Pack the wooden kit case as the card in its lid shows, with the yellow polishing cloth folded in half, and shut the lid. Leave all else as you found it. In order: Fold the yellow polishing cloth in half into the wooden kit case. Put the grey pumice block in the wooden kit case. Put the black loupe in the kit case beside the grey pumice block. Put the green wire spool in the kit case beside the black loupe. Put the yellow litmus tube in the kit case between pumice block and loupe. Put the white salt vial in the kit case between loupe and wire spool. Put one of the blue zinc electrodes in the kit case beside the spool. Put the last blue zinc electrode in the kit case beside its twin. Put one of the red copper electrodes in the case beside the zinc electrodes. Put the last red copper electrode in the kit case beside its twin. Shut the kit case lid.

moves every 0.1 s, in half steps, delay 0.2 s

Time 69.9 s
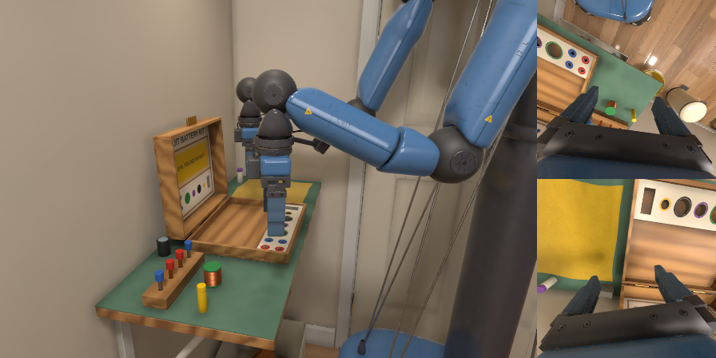C518 R487578502500600500507500400094e565536501 L502571397500600500507500400094e578538394

hold
B501501495
B502503483
B505506468
B507509453
B509511442
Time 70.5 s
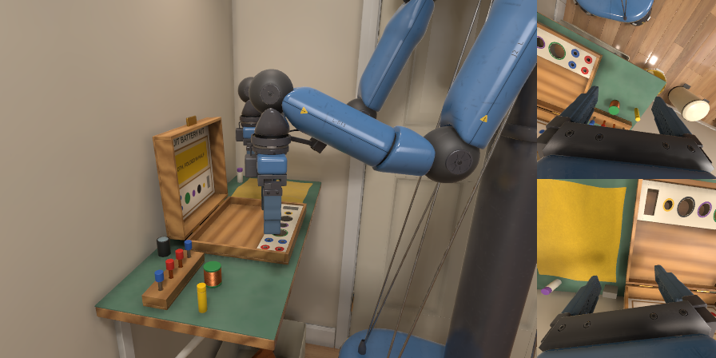C518 R489578506500600500504500400094e566536501 L500571400500600500504500400094e577538394

B510511435
B511512433
B510512434
B509511440
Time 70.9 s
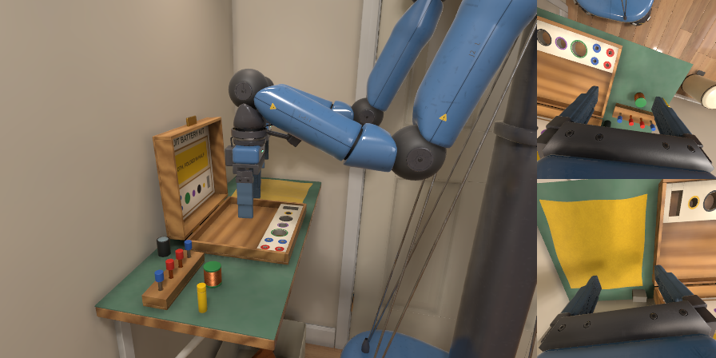C518 R497578524500600500486500401094e572536506 L490571418500600500485500401094e565538398

B508508450
B506506463
B503504478
hold
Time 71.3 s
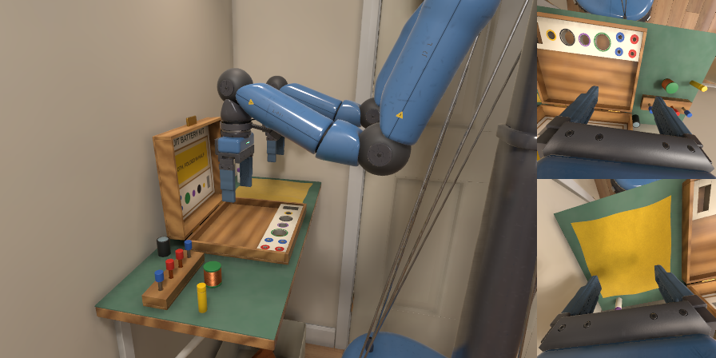C518 R509578540500600500469500405094e580536509 L483571437500600500469500405094e553538405

R502498499
hold
hold
hold
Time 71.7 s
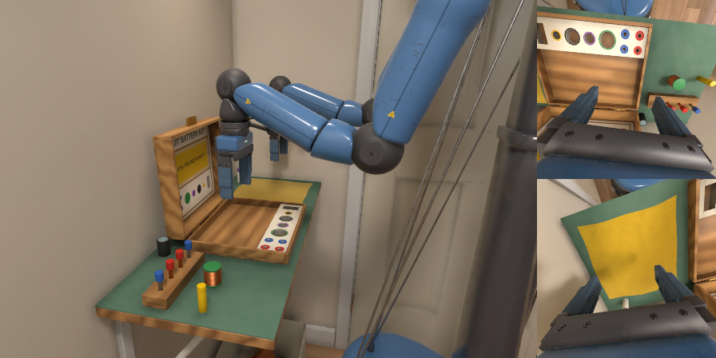C518 R511578542500600500466500406094e582536509 L482572439500600500466500406094e550538406

hold
R500502500 L500502500
R500514500e500514500 L500514500e500514500
R502530499e500532500 L502530499e500532500
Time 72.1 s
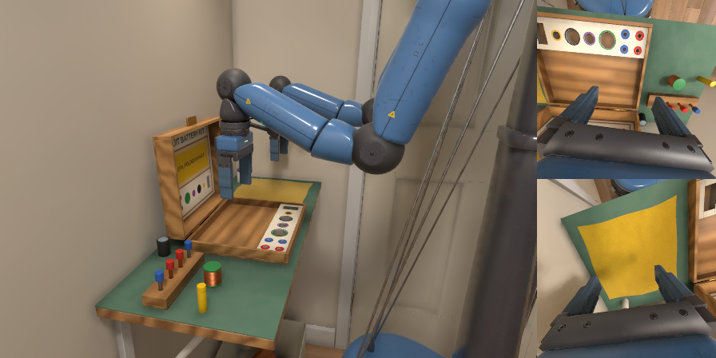C518 R510578542500600500466500406094e582536509 L482572440500600500466500406094e550538406

R502540499e500542500 L502540499e500542500
R500538500e500542500 L500538500e498542501
R498530501e498534501 L498530501e498532501
R500514500e498516501 L500514500e498516501
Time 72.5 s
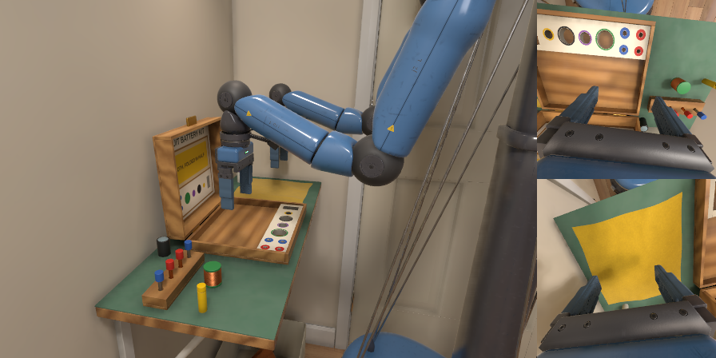C518 R511585542500600500466500406094e582542509 L482579439500600500466500406094e550544406

hold
hold
hold
hold
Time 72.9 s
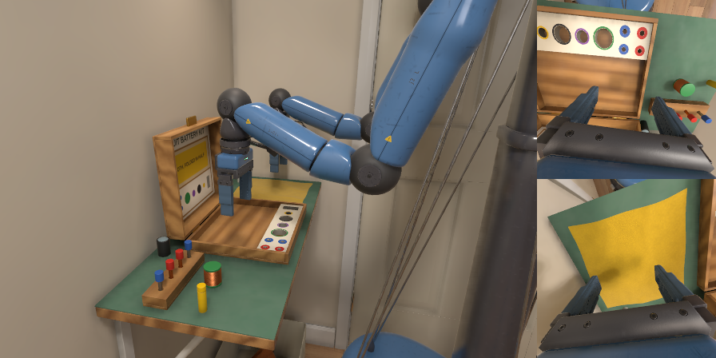C518 R510588542500600500466500406094e581546509 L482582439500600500466500406094e550548406

R500504510500516500500 L504506522500512500500
R500508520500530500500 L508512546500524500460
R502510523500536500500 L512514558500532500460
R502512523500536500500 L514516561500536500460
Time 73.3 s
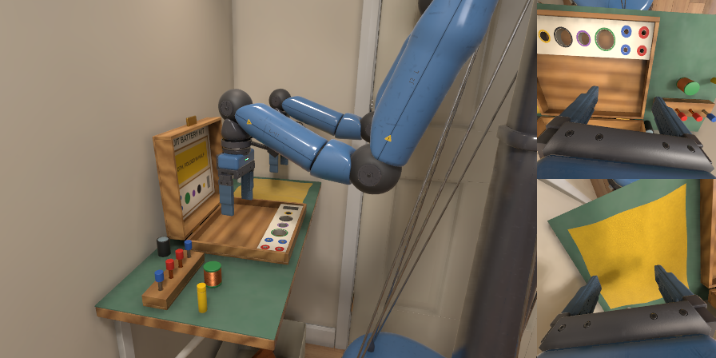C518 R511589544500600500459500409094e581546510 L483583443500600500461500408094e550548407

R502510523500536500500 L516516563500536500500
R501508522500536500460 L514516564500534500460
R501508522500536500460 L513516562500534500465
R502510523500536500460 L513516562502536499500
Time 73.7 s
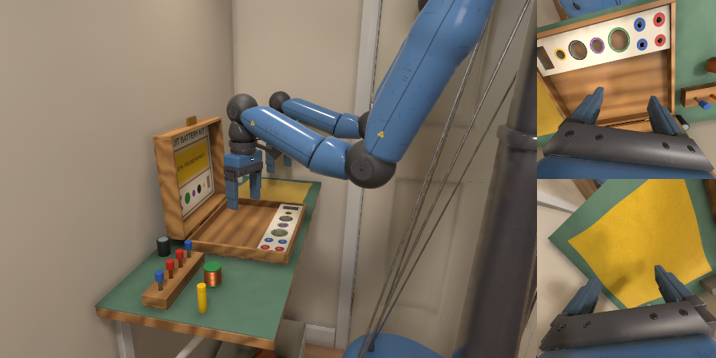C518 R511591549500600500436500424094e581546512 L486586456500600499438500422070e549547411

R502510523501536502500 L514516564503536500500
R502510520500534500464 L514516564501536502500
R502510520500534500500 L513516562500536500500
R501510522500536500500 L513516562500534500500
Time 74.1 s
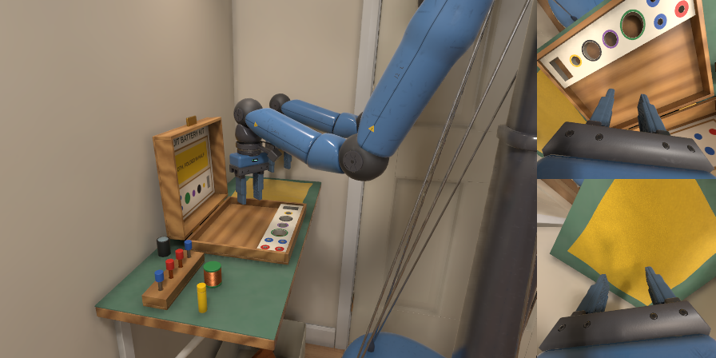C518 R511593554500600500417500444057e580545514 L489590470500600500419500442042e548545417

R500510520500536500500 L513516562502534499500
R501512519500536500500 L514516561502536499500
R502512516500536500500 L516514563501536502500
R501514514500536500500 L514514564501534502500
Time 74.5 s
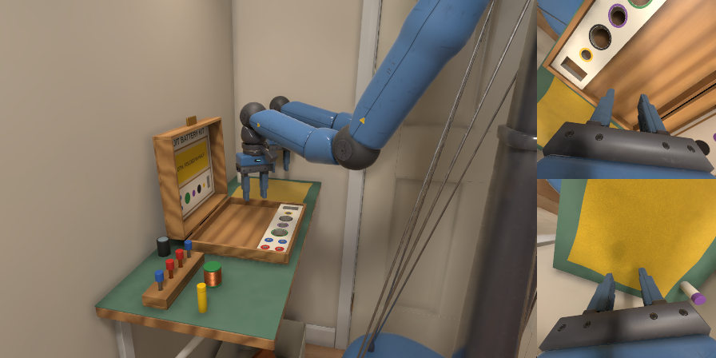C518 R511596558500600500405500469042e579544516 L491594484500600500406500466042e546542425

R502514513503534500500 L513516562500534500500
R503516510502534499500 L513516562500536500500
R500518510500536500500 L513516562502536499500
R500518510500536500500 L513516559502534499500
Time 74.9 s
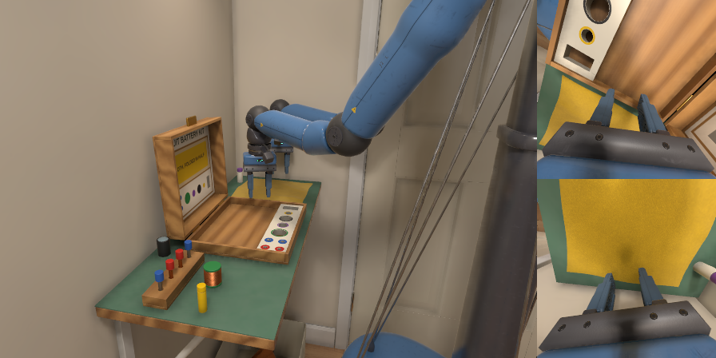C518 R512599561500600500400500496042e578543517 L495598498500600499400500492042e544537434

R500518507500532500500 L511524553501534502500
R502520506501528502500 L509532540501534502500
R501526504501518502500 L506532523500524500500
R501526502 L501528509
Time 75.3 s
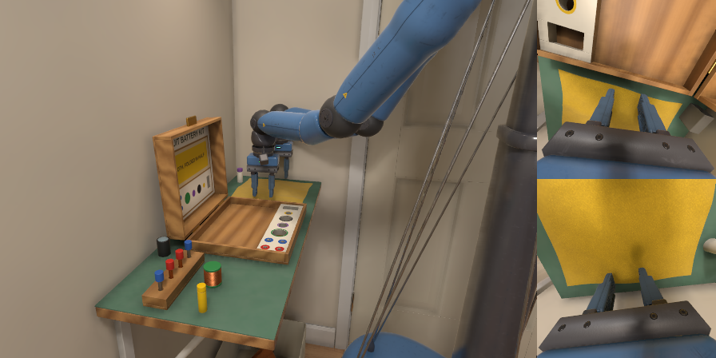C518 R512603563500600500402500522042e578543518 L497603511500600500402500519042e541529445

R500516500 L500516503502502499500
L500506500
L499500498501500502500
hold
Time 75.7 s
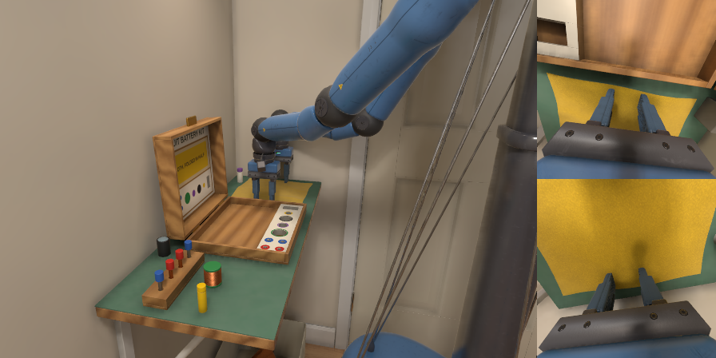C518 R512608564500600500404500527042e578543519 L498608513501600500404501527042e539524449

L502498499
hold
hold
R500500500
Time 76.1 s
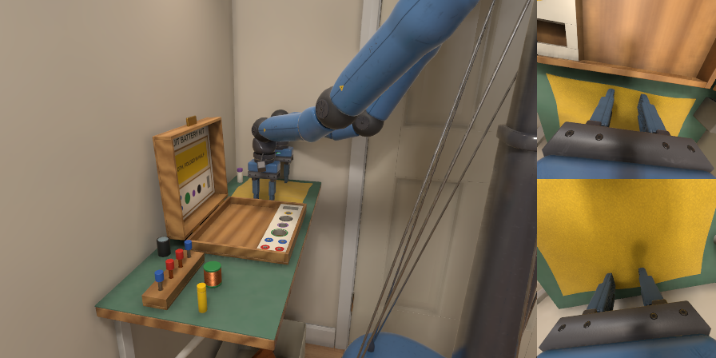C518 R512608564500600500404500527042e578543519 L498608513500600500404500527042e539525449

R500504503500498500500 L503506500
R501510504 L506510501500498500500
R501510504 L503510500
R502510503500498500497 L501510502
R500510503500498500509
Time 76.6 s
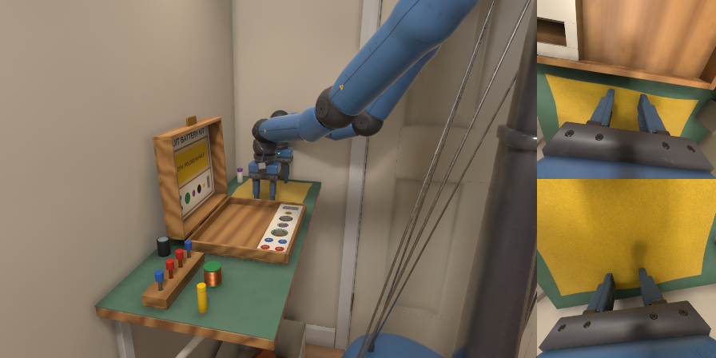C518 R512609564500600500403500526042e577542519 L498609513500600500403500526042e539524449

R500508503499500498490 L503508500499500498490
R501508502500502500490 L502508499499500498490
R501508502500502500490 L502508499500502500490
R501508502500500500490
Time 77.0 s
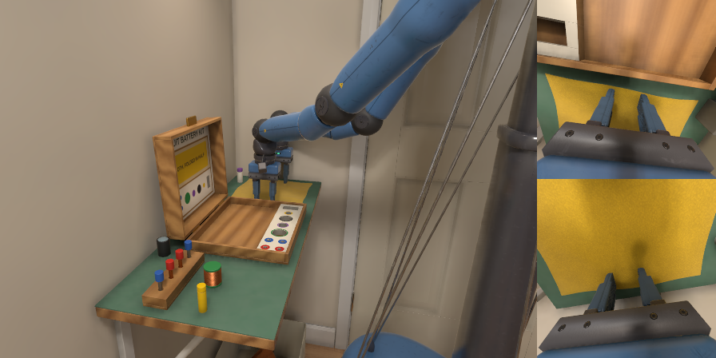C518 R512609564500600500403500526040e577542519 L498609513500600500403500526042e539523450

R501508502500500500490 L501506502500500500490
R501508502499500498490 L498506501500500500490
R501510502497500500490 L498506501500500500490
R501510502500500500491 L498506501500500500490
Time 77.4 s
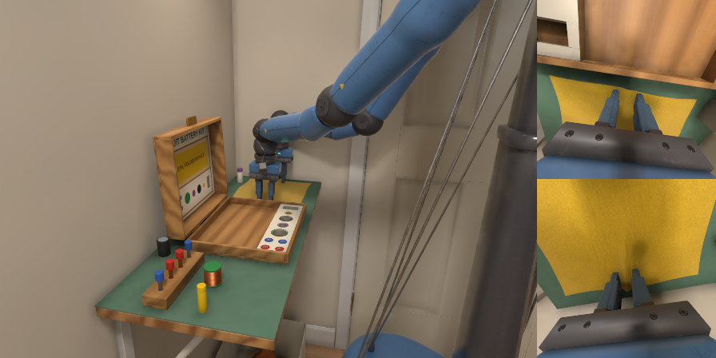C518 R512609564500600501404500527021e577542519 L499609513500600500404500527028e539524450

R503508500500500500494 L498506501500500500491
R502508499500500500495 L499506498500500500493
hold
L499506498500500500495
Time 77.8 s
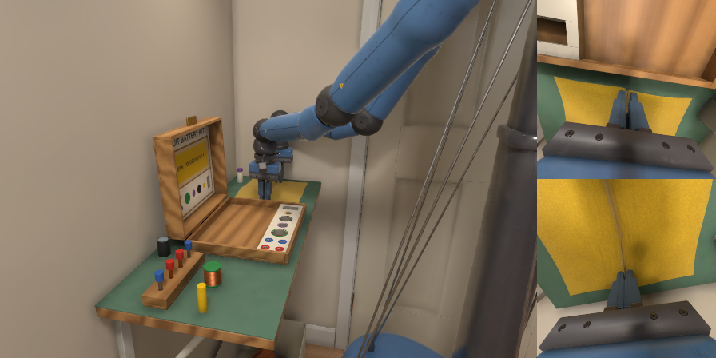C518 R512609565500600500404500527002e577542519 L498609513500600500404500527009e539523450

hold
hold
R500508500499500498497
R500506500 L499504498
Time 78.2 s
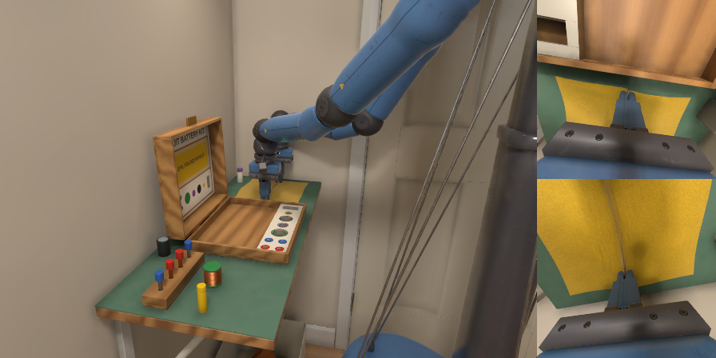C518 R512609565500600501404499527002e577542519 L498609513500600500404500527002e539524450

R500504500 L499502498499500498504
R500502500498500501504
L499500498
R502502499500500500500
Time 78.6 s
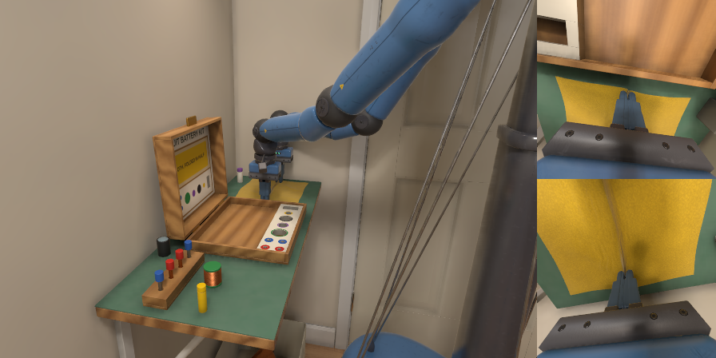C518 R512609565500600500404500527002e577542519 L498609513500600500404500527002e539524450

R502500499 L500498500
R500498497 L501496502
R499490498 L501488502
R499482498 L501482502
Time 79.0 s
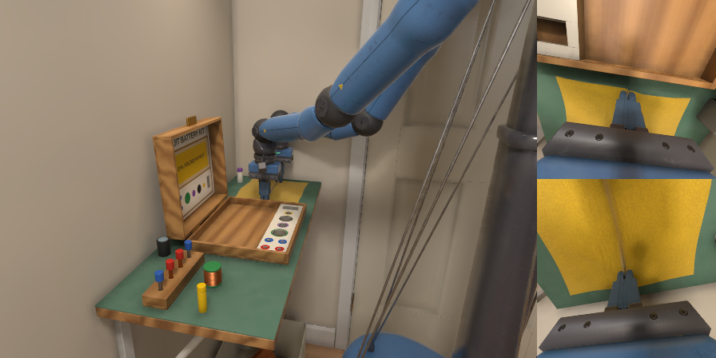C518 R512608565500600500404500527002e577543519 L498608513500600500404500527002e539524450

L501488502
hold
hold
hold
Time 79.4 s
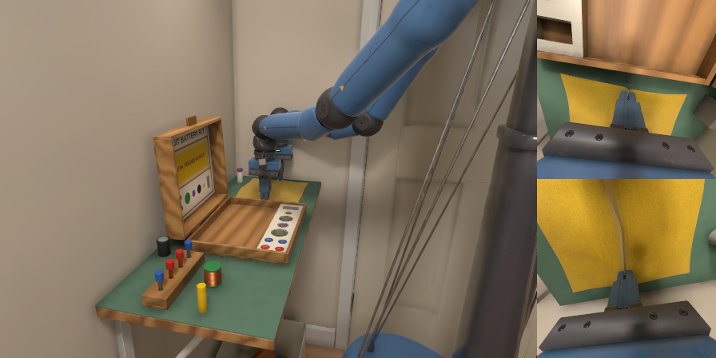C518 R512606564500600500404500527002e577543519 L498606513500600500404500527002e540525449

R500476497501500504500 L499476498502500506500
R499450496503500510500 L498452497504500512500
R499428496504498516500 L500430493504500516500
R501414494506498518500 L501412492506498518500
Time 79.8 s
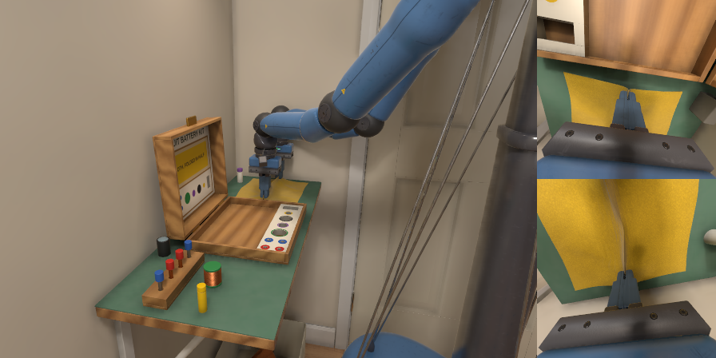C518 R511603564497600500404497527002e578543518 L498602513497600501404497527002e541527448

R501406494504498519500 L500404493505498521500
R497406492505498521500 L497406492505498521500
R490410483505498521500 L490410483505498521500
R481420467505500521500 L483418466505498524500
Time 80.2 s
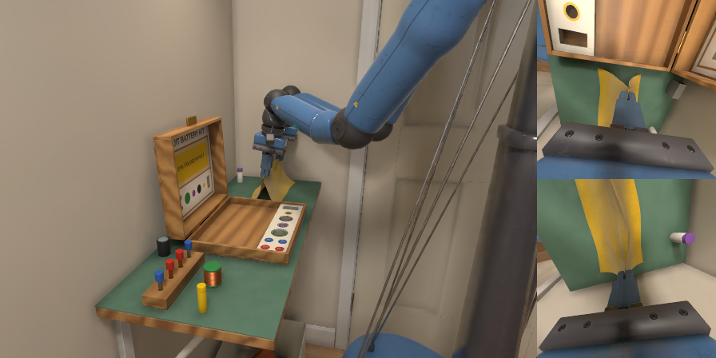C518 R511583563483598504405482525002e584546515 L498583512483598505405482525002e548534441

R469446443506500518500 L468444442504500519500
R457472423502500513500 L457472423502500513500
R448490414503500510500 L450492413503500510500
R447500413503498510500 L447502413503500510500
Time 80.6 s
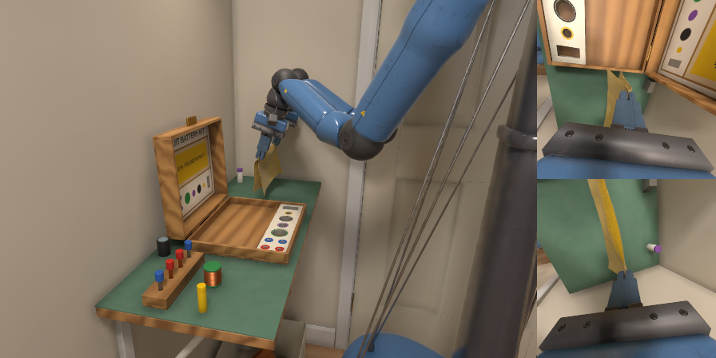C518 R506569553469595508408468523002e586547512 L493568503469595509409467524002e551539435

R450504413503500510500 L447504413501498509500
R451504415501500509500 L448502414501498509500
R451502415501500509500 L451502415501500512500
R451502415503500510500 L451502415501500512500
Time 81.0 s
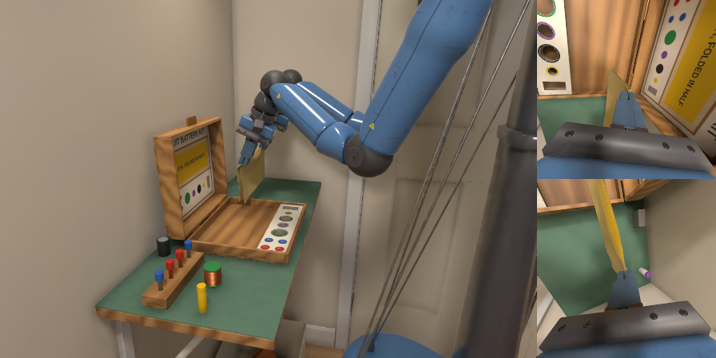C518 R495569534462592510411461523002e586548505 L481568483462592511411461523002e552545422

R450502413503500510500 L450502413501500509500
R448502414500498510500 L448502414501500509500
R449502416500498510500 L449504416503500510500
R453504418501500509500 L450506417503500510500
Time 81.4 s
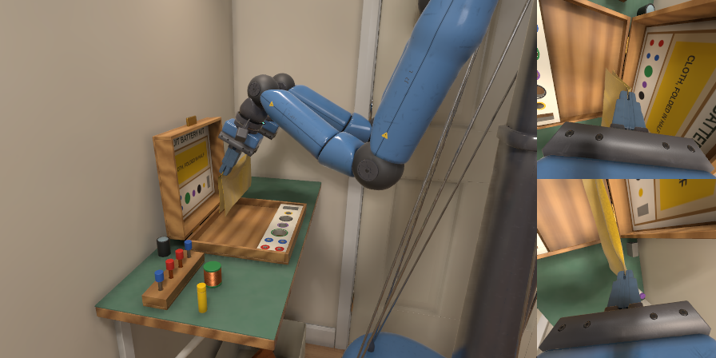C518 R483569515456589512414454522002e583548500 L470569464456589512414454522002e554548412

R460516428501500509500 L460516428501498509500
R469530443502500506500 L471530442500498507500
R493546466501500504500 L493546466
R517556486 L517556486
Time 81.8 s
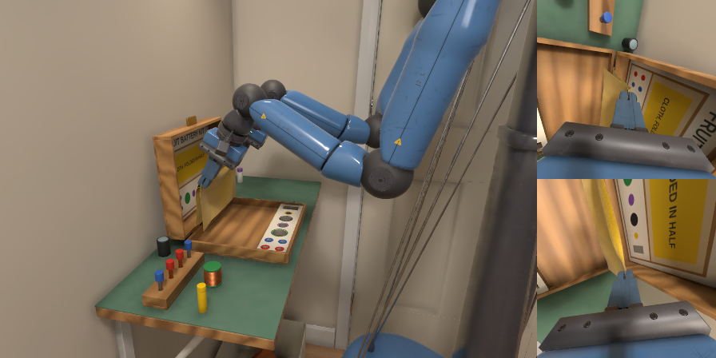C518 R474572498451586513417449521002e579546495 L460572447450586513417448521002e555550405

R537556493 L537556493
R550550491 L550550491
R555548487 L555548487
R556548485 L554550486
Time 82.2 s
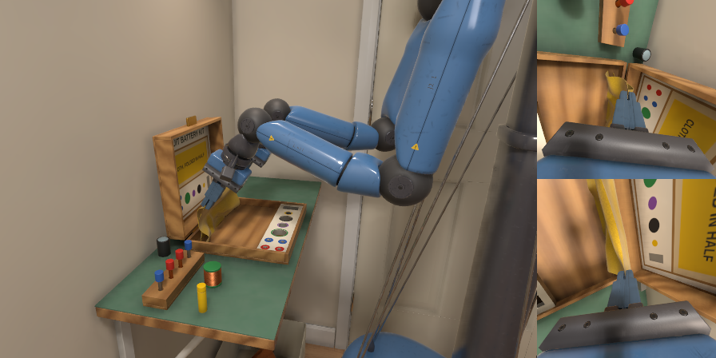C518 R478584494449585513417448521002e584548493 L465584443449585513418448521002e563551400

R554548486 L551548485
R552550487 L552548487
R551548488 L551548488
R549544489 L548544488
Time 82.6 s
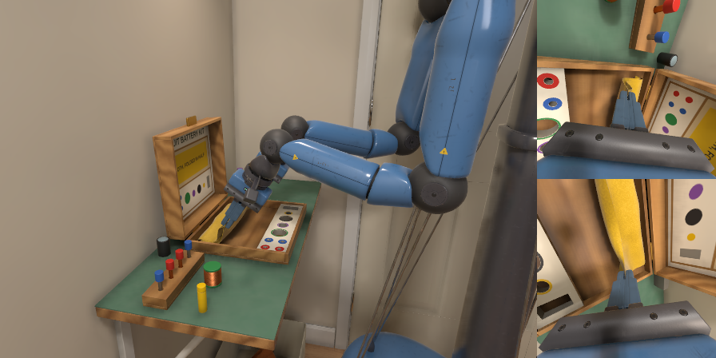C518 R490595491449585513417448521002e597551494 L477595440449585513418447521002e575552394

R537532490 L537534490
R525520494 L525520494
R510510497 L512510496
hold
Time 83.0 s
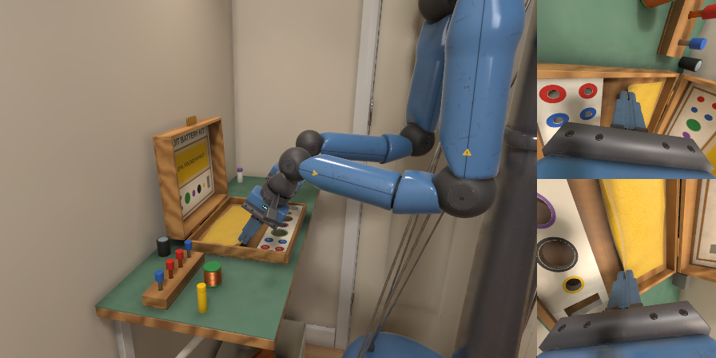C518 R499603488449585513417448521002e607552495 L486603438449585513418447521002e584552389

R500500500
hold
hold
hold
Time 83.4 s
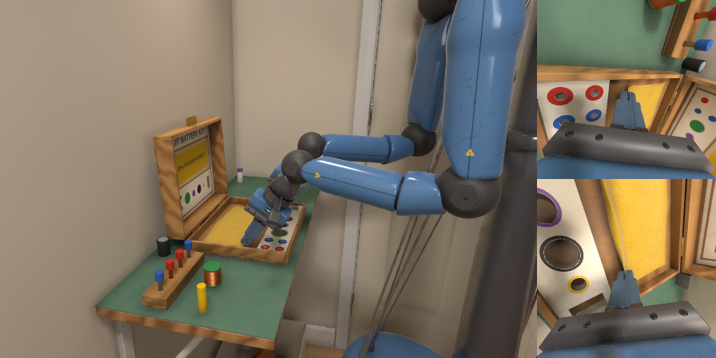C518 R500604488449585513417448521002e609552495 L487604438449585513418447521002e585552388

R500500500500500500512 L500500500500500500512
L500500500
hold
hold
hold
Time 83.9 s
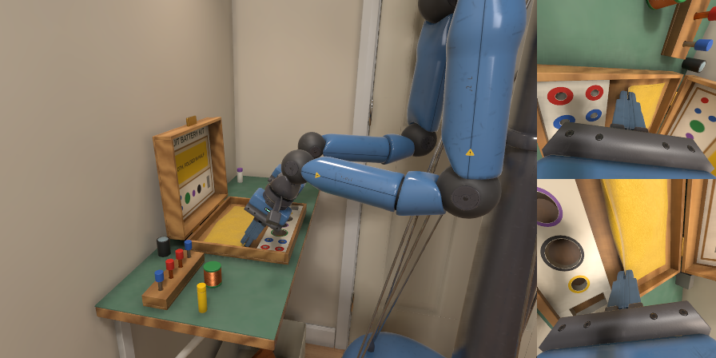C518 R500604488449585513417448521002e609552495 L487604437449585513418448521002e585552388

hold
R503494500 L504494499
R509484499 L509484499
R518472494 L516470496
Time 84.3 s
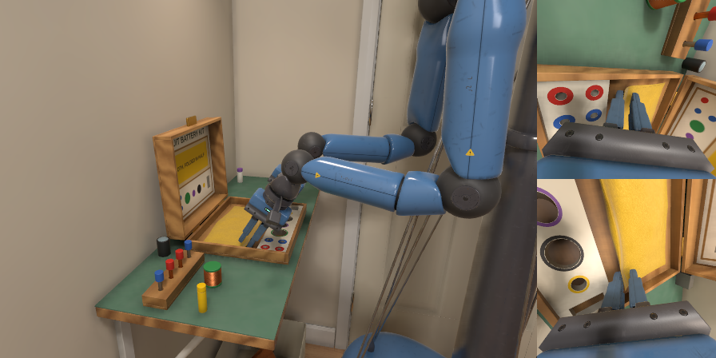C518 R500604488449585513417448521014e609552495 L487604437449585513418447521014e585552388

R526456491 L527456493
R523454494502494499500 L512456489503502498500
R510464500503486498500 L478470484505502494500
R498476504506478495500 L444478477509502489527
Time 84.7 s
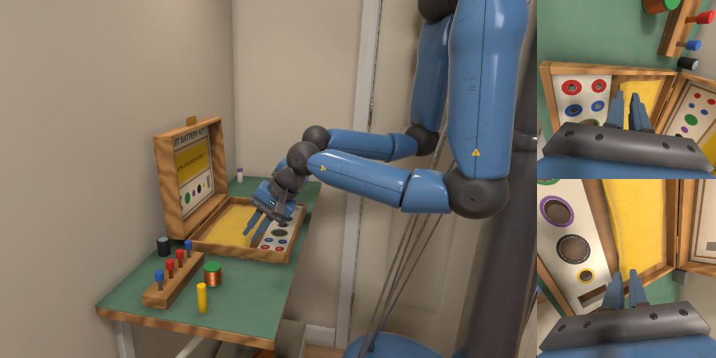C518 R504598487449585513417448521014e612552496 L490598437449585513418448521014e588551386

R492484506508470494500 L421476468511502485500
R490488510509466496500 L408470465512502482500
R489490513511466495500 L407468463511502485500
R488494514510466493500 L408468468511502485500
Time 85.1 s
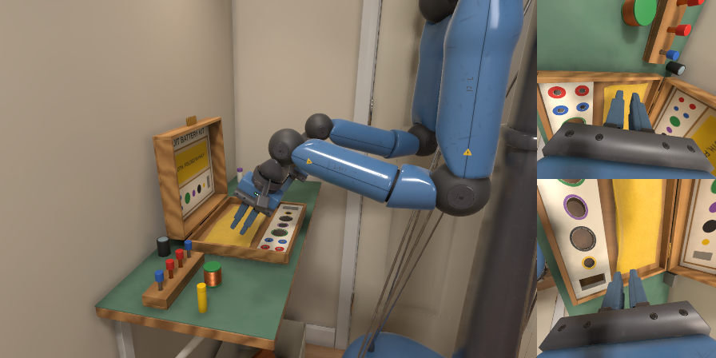C518 R505592488450586508414450505014e612552496 L480592431456588520414453519014e580552392

R487496517510464493500 L407470473511502485500
R487498519509464496526 L405476485513504481500
R485500521509466496500 L406484503516504478500
R485502521510466493500 L417502518518504477500
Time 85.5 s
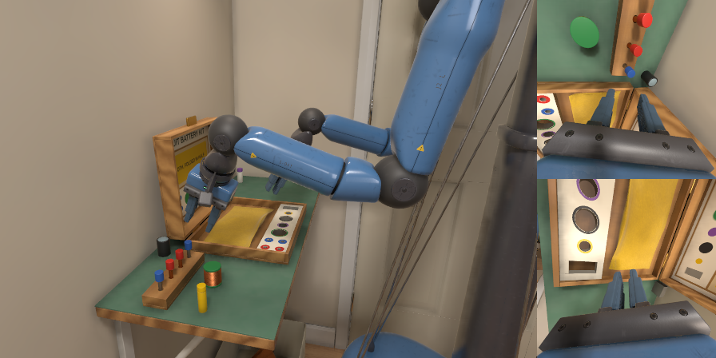C518 R502590491453588502414454478014e608552495 L459585424468590529409462517041e555550397

R484500519510464493500 L434534525515504477500
R487500519511464495500 L459550522513502483500
R488500518511464495500 L484546512507500493500
R490500517510464493500 L498530504
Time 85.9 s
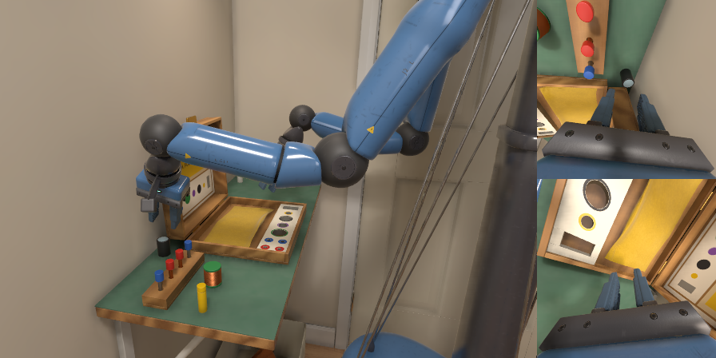C518 R499590495457590496422460452034e603552496 L441587427486590541404477517041e529540397

R490498517508466494500 L503512500
R489500515509466496500
R491502514511464495500
R488500514511464495500
